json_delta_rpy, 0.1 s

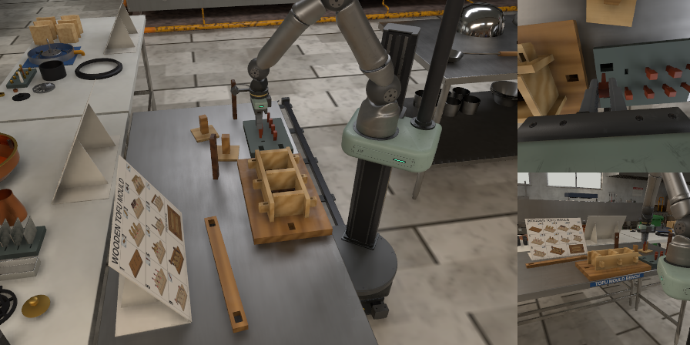R 191 -407 145, 0 0 -100, -81 -58 0, 15. Base. Camera 1421 211 969, -71 -36 -61, -45 90 -1

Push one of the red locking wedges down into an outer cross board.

{"arm": {"position": {"x": 22.3, "y": 6.9, "z": 10.5}, "grip": 0.00}}
